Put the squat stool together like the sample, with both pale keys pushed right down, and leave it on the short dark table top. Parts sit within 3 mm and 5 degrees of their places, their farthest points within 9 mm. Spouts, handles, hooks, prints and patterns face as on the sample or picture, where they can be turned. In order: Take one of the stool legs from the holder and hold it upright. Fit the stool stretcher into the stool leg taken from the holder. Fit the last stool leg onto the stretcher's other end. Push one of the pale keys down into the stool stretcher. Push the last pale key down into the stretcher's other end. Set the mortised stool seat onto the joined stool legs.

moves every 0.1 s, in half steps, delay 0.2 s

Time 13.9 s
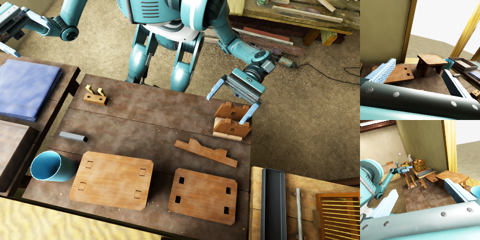C566 R401597355586506450450506414110e378648428 L537617311435506424424495565110e564653416

hold
B498502502
B493507508
B486514516
B479520524
B474525530
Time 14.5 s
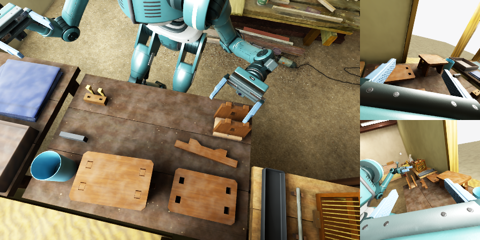C566 R406597354588506452452506412110e382648427 L544617313437506423423495563110e568653419

B469529534
B467532537
B466533538
B466532538
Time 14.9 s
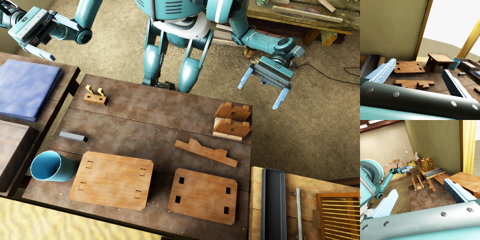C566 R431597353592506461461506408110e399648423 L572617326445506417417495555110e586653434

B468530536
B472526531
B478522525
B484516519
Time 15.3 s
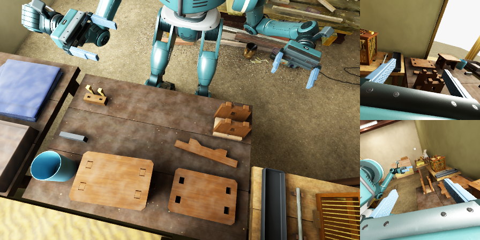C566 R458597354596506472471505404110e418648420 L601617343454506411411495546110e602653452

B490510512
hold
hold
hold
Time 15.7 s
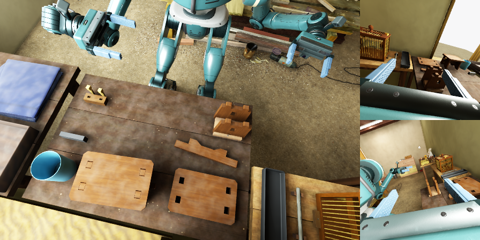C566 R468597356597506475475505403110e425648420 L611617350458506410409495542110e608653458

hold
hold
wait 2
L501500496498500498500
L504498491495498493500
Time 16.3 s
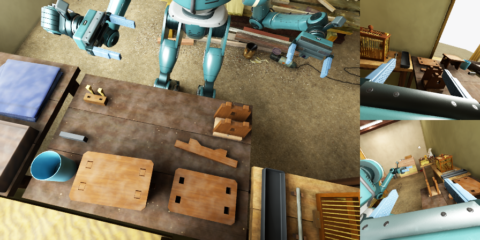C566 R467597356597506475475506403110e425648420 L611617350458506410409495542110e608653458

L508498483491494486500e508500494
L512496476488492479500e510500490
L516492467484490472500e514502483
L517488459480488463500e517502477
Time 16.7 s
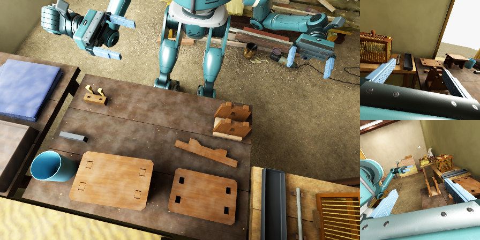C566 R467597356597506475475505403110e425648420 L613616345463504407408510538110e609653456

L518484455477486456500e520502474
L519478451473484449500e521502472
L520472449468480440500e524500468
L516464448466478433500e524498464
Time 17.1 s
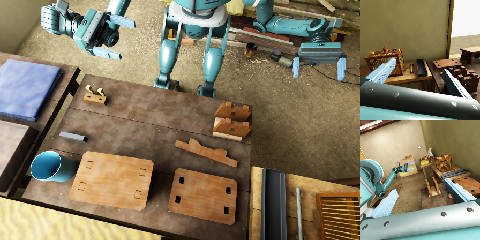C566 R467597356597506475475505403110e425648420 L616613336472499404413542525110e614653450

L510454447463476426500e528498459
L503444449459476419500e530494458
L494436456454474412500e530492456
L482426463450470405500e531490454
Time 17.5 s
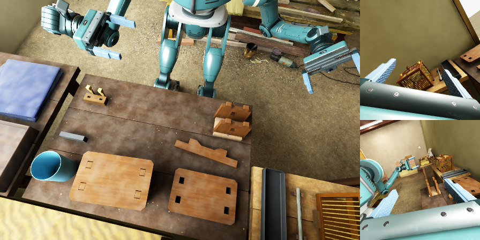C566 R467597356597506475475506403110e425648420 L619603325485483403448585493110e620652442

L465420474446468402500e531488452
L448416484441466399500
L429418496433464395500
L409424512428464394500
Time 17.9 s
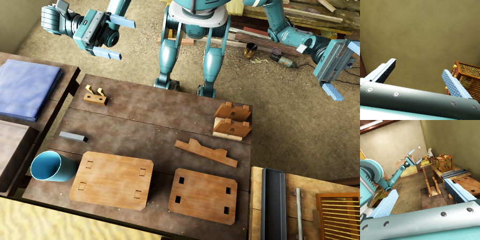C566 R467597356597506475475506403110e425648420 L612586318485454412524584452110e627650431

L391436529421464394500
L378454542415466397500e533466454
L376474552410468400500e535458455
L385490556405468403500e535454455
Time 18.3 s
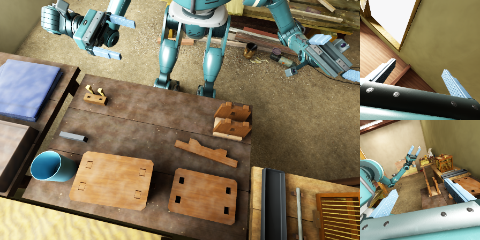C566 R467597356597506475475505403110e425648420 L589572324459431440580504440110e634644420

L397510555402468408500e534450458
L406532553397474413500e534446460
L419552549395482419500e531444464
L434570547396490423500e529444470
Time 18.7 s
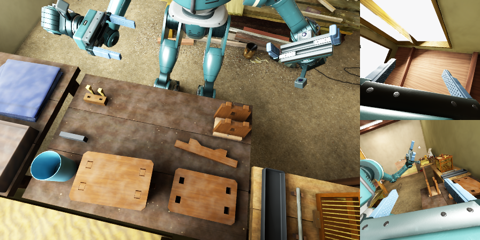C566 R467597356597506475475505403110e425648420 L565573336422443475561421490110e641633410

L452586540400496426500e527442473
L473596531405504431500e523444479
L490600524410514435500e519446480
L509600516418520438500e518446484
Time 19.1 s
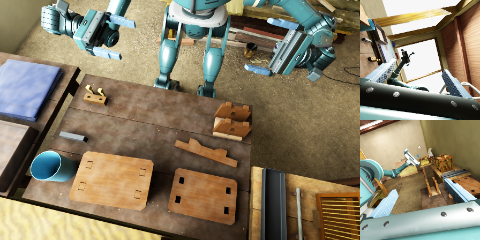C566 R467597356597506475475506403110e425648420 L554591344401485501512420558110e647621405

L526596510427524443500e515448487
L542590505436526447500e514452493
L551578501445528451500e512454494
L556568498455528455500e509460496
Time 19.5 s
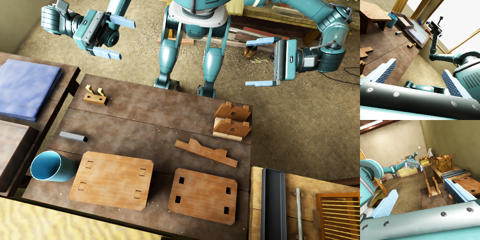C566 R467597356597506475475505403110e425648420 L558612347406533512498463593110e650610402

L558556497462526459500e507466497
L556546496469524464500e506468499
L550534497476522470500e504474499
L544526498483518476500e504480501
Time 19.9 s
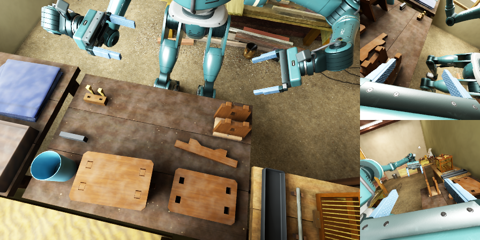C566 R467597356597506475475505403110e425648420 L570625346424564513510492599110e651603401

L535520498488514481500e504482501
L523512499493510486500e502486498
L512506501495504493500e500494500
Le500502502
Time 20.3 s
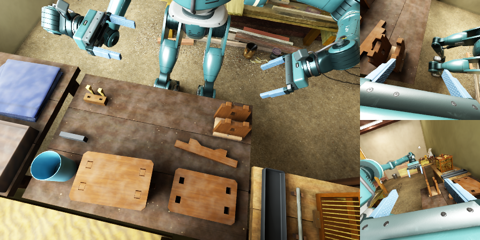C566 R467597356597506475475506403110e425648420 L578630345436576514521500598110e652599401

hold
hold
hold
hold
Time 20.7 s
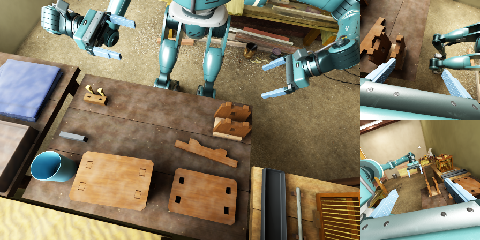C566 R467597356597506475475506403110e425648420 L579630345437577513521500598110e652599401

R511506496502500502460
R524514493501500506460
R542526487501498513460
R560538481502498519460
R573546475503500523461
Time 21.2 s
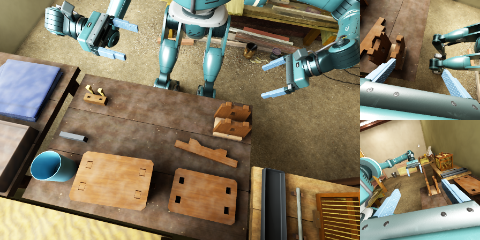C566 R472600354596512476475505403088e426648419 L579630345437576513521500598110e652599402

R579550475505500524500
R581550475505498524500e524498468
R584552474504498526500e529496463
R584552472504498526500e529494461
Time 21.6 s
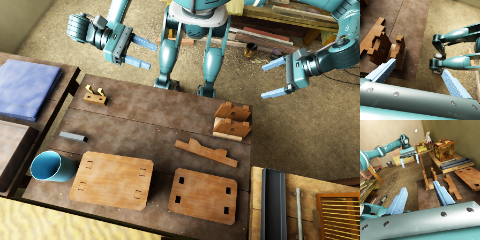C566 R492612348592532478476503403050e430648414 L579630345437577513521500598110e652599402

R582550473504500526500e532490460
R582552473504500526500e536490459
R582552473504498526500e540488458
R582552471504498526500
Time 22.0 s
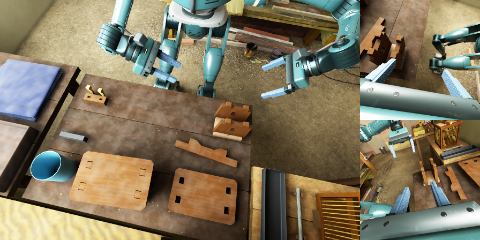C566 R508622343586548480477502403049e437646405 L579630345437577513521500598110e652599402

R580550473504500526500
R582550473505500524500
R582550473505500524500
R575546476505498524500e562478463
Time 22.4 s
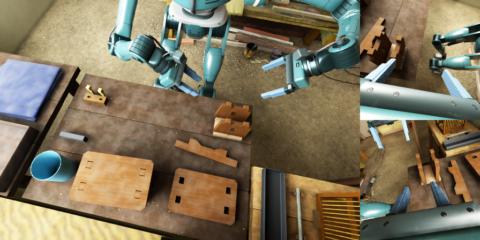C566 R526634337575564483478501402049e447642395 L579630345437577513521500598110e652599402

R566540478503498521500
R551530485503500515500
R529518490502500509500
R513508495501500504500
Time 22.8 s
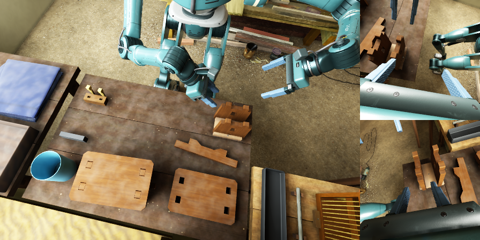C566 R540643333564575486479500402049e459637388 L579630345437577513521500598110e652599402

R504502499
hold
hold
hold
R502506498500500500490
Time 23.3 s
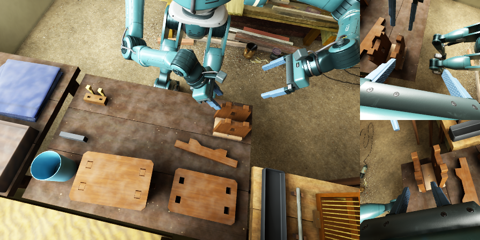C566 R542644332563577486479500402049e460636387 L579630345437576513521500598110e652599402

R507512497
R515522497
R521530497500500502495
R526538496
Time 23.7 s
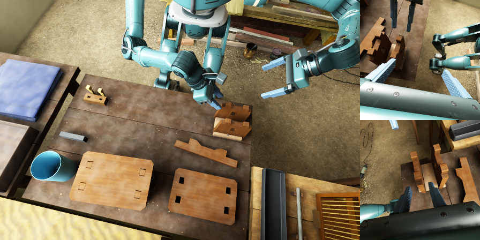C566 R544647332563577487479500402039e461637388 L579630345437576513521500598110e652599402

R530542494
R530538494
R528532496
R519522496
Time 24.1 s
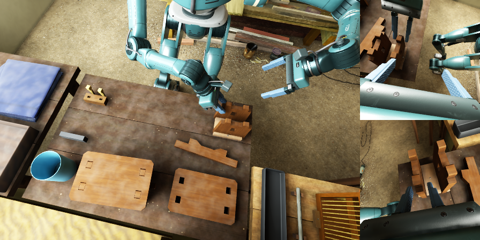C566 R550656331562577486479499402035e466638389 L579630345437576513521500598110e652599402

R511514496
hold
R502500500
R502500500500500500465
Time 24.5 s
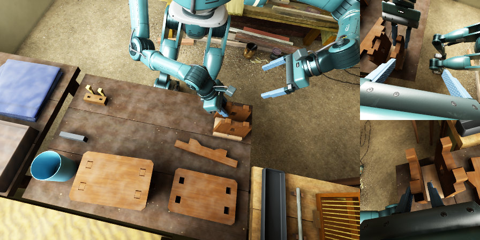C566 R553659330562577486479499402035e468638389 L579630345437576513521500598110e652599402

hold
hold
hold
hold
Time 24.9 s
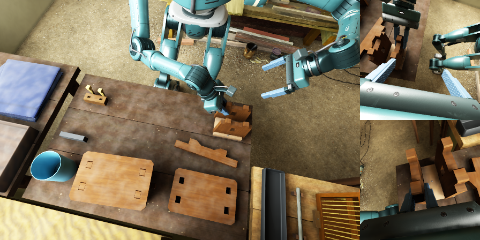C566 R553659330562577486479499402016e468638389 L579630345437576513521500598110e652599402

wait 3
R498492500
R498482500e504498499
R496466501
R491458504500502500500
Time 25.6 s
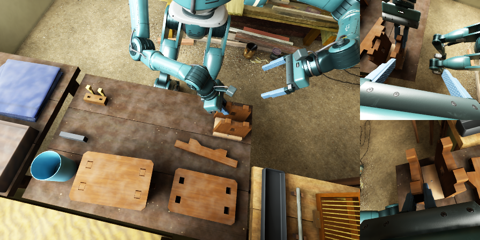C566 R552657330562578486479499402016e468638388 L579630345437576513521500598110e652599402

R470458506500508500500
R449464509502512500500
R426476512504516501500
R413486515505518503500e442520522
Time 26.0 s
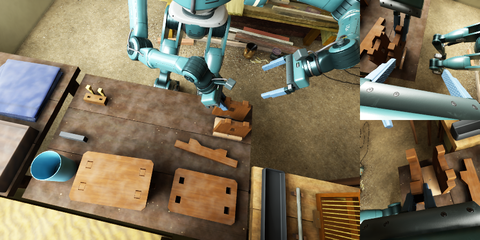C566 R546649331560578484474500403016e464637388 L579630345437576513521500598110e652599402

R411492515505522503500
R417492512507526504500
R428494508507530504500
R434494504509532504500
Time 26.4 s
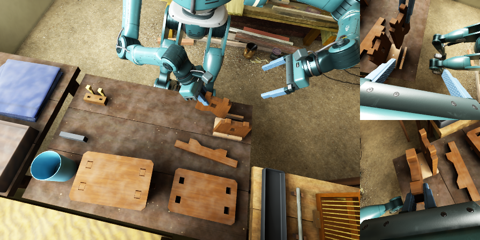C566 R528647334555580477458503409016e451641392 L579630345437576513521500598110e652599402

R440496501509532506500
R443496499509534506500
R442496501509534504500e485504513
R442494501507534504500e483504513 L500500498
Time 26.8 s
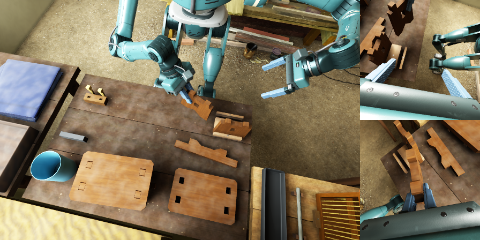C566 R512645335544585469434507425016e445641395 L579630345437576513521500598110e652599402

R444494502507534506500e470492506 L495498493
R444494502509534506500e461480499 L487494483500502498462
R444494502509532506500e457474499 L473486465
R446494502507532506500e457474501 L458482450500504500500
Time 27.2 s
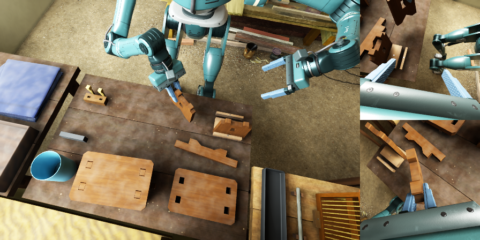C566 R501644335533588465419508442016e439639397 L577629344437577514521500598106e650604398

R444494502507534506500e457472501 L447478437500504500500
R444494502509532504500e459470501 L442472428498506498500
R442494503509532504500e460468503 L439470425498506498500
R442494503509534506500e460466503 L437470424498506498500e425486415
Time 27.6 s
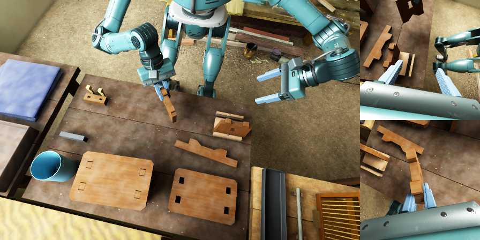C566 R489644335520591464407507465016e430633397 L567624331438577516525500597072e636616379

R444494504507534506500e463466502 L441474425498504498500e432468427
R444492504507534506500e464466504 L443476426498504500500e434462436
R443492506507534506500e466464505 L447496433498504500500e442466450
R443494506509532506500e468464505 L456520441e449480464
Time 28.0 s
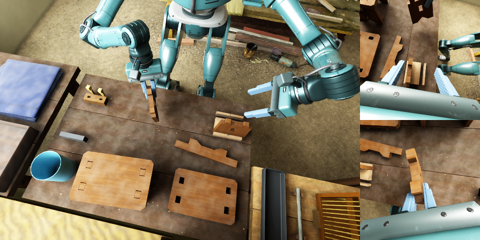C566 R476642336507594467401504491016e421626397 L554619314440578519529499596072e620610362

R446494504509530504500e470464506 L464550451498502500500
R454494502507528504500e474466504 L472574461
R467494503503522505500e481472504 L475590466498502502500
R479496503502514502500e487480503 L476594468498502500500
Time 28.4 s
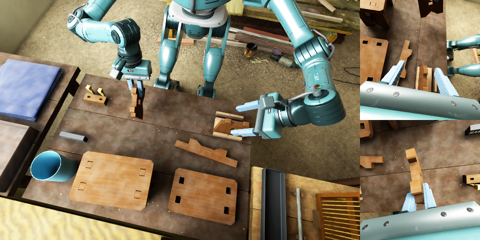C566 R465641337497596472401501515016e415618399 L545628303442579520532499595072e609610356

R489498502502506500500e494488501 L476596470498502500500
L476596470498502500500
L478588470498502500500
L479578473
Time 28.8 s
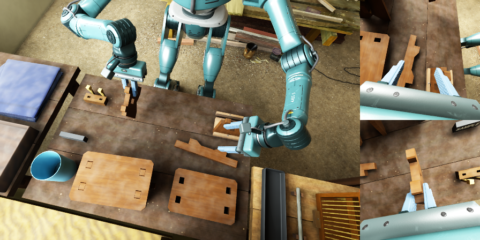C566 R462641338494596474402499521016e413615399 L539649296442579521533500594072e600615354

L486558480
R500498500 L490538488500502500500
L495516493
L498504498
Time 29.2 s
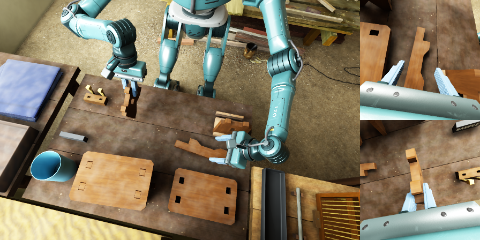C566 R462641338494596474402499521016e413616399 L536662292442579521535500594072e589616352

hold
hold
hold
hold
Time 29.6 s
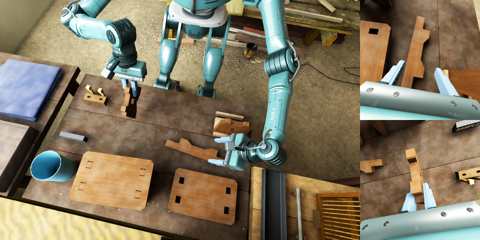C566 R462641338494596474402499521016e413616399 L536663291442579521535500594072e588616352

L494500501
L485500501
L473498502
L465498502
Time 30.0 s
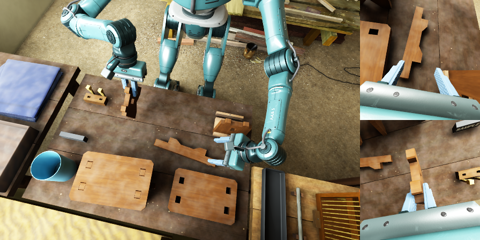C566 R462641338494596474402499521016e413616399 L534663292442579521535500594072e588616352

L460500503500498500500
L460500503
L471500502
L482500500
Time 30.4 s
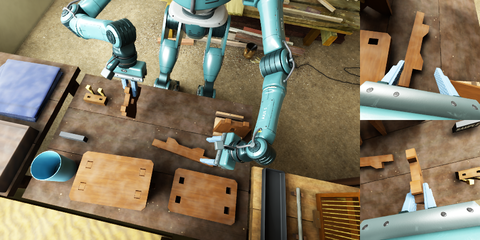C566 R462641338494596474402499521016e413616399 L526663292442579521534500594072e583616351

L492500500
hold
hold
L500500500
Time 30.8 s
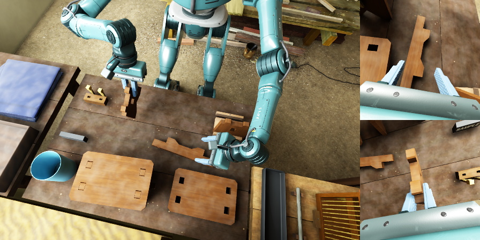C566 R462641338494596474402499521016e413616399 L523663292442579521534500594072e582615351

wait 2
L494502501498500500485
L485504501
L475510503
L467512503
L456516502
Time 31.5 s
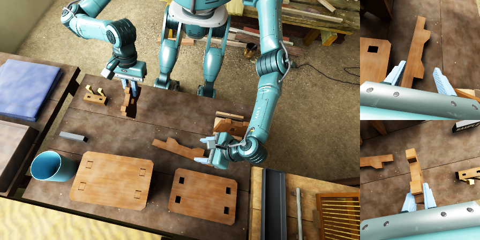C566 R462641338494596474402499521016e413616399 L520664293442579521534500594057e580616351

L452518504500500502500
L456520502
L465520500498500502500
L475520501
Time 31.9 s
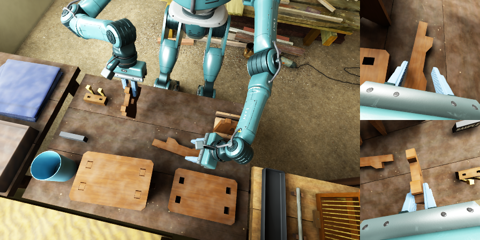C566 R462641338494596474402499521016e413616399 L512667293442578521534500594057e570615351

L487518501
L494512501
L498508500
L500504500
